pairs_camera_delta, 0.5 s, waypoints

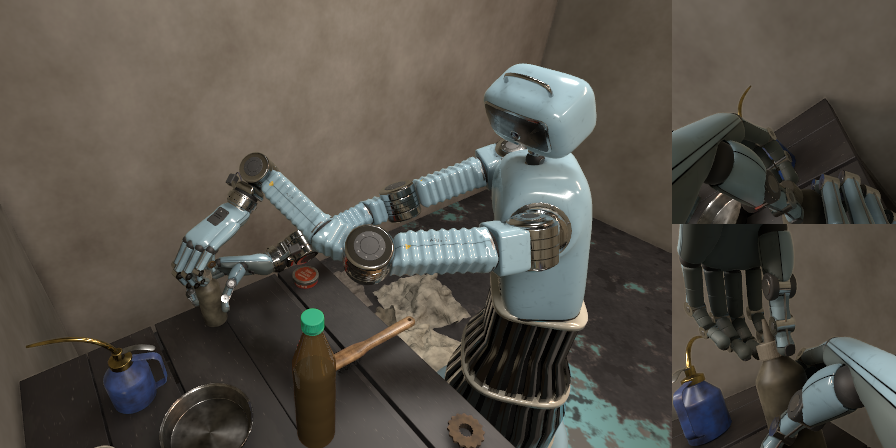R -271 172 929, -19 88 -43, -97 -25 -9, 48, tips 16 59 128, 24 123 127, 6 124 127, -12 121 122, -27 121 106. L -282 103 897, -1 83 56, 68 -40 61, 22, tips 16 -72 128, 25 -109 127, 6 -111 127, -11 -106 123, -27 -109 106. Camera 730, 1 -83 -56

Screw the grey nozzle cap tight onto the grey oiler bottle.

R: position x=+0 y=+1 z=+0 rotation rx=-0.1 ry=-0.1 rz=+0.0 grip=-15 thumb thumb_x=+0 thumb_y=+10 thumb_z=-1 index index_x=-1 index_y=-10 index_z=-1 middle middle_x=+0 middle_y=-7 middle_z=-1 ring ring_x=+0 ring_y=-3 ring_z=+0 little little_x=+0 little_y=+0 little_z=+0 | L: position x=+4 y=+1 z=+1 rotation rx=-0.2 ry=+44.4 rz=+29.6 grip=-15 thumb thumb_x=+0 thumb_y=-4 thumb_z=-1 index index_x=-1 index_y=+2 index_z=+0 middle middle_x=+0 middle_y=+2 middle_z=+0 ring ring_x=+0 ring_y=+0 ring_z=+0 little little_x=+0 little_y=+0 little_z=+0
